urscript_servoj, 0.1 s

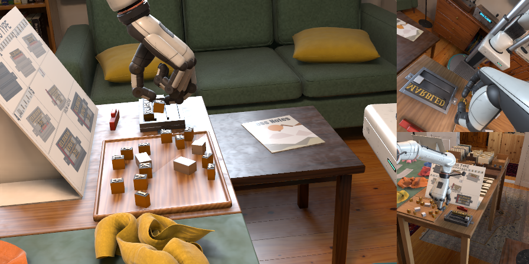R joints 5 36 78 -37 107 139, 623 -79 68, 25 1 -97, -97 -5 -25, 6, tips 25 47 155, 25 84 157, 9 64 89, -14 61 80, -31 59 72. Torso joints 431. Camera 503 997 474, 4 -91 -40, -100 -2 -5
servoj([0.0862, 0.6220, 1.3669, -0.6510, 1.8727, 2.4223])
rq_move(244)
set_thumb([0.025, 0.047, 0.155])
set_index([0.025, 0.084, 0.157])
set_middle([0.009, 0.064, 0.089])
set_ring([-0.014, 0.061, 0.080])
set_little([-0.031, 0.059, 0.072])
set_torso([0.431])

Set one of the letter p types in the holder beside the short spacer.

servoj([0.1611, 0.6366, 1.3430, -0.6808, 1.8533, 2.3404])
rq_move(255)
set_thumb([0.026, 0.055, 0.152])
set_index([0.026, 0.077, 0.154])
set_middle([0.009, 0.063, 0.090])
set_little([-0.030, 0.059, 0.073])
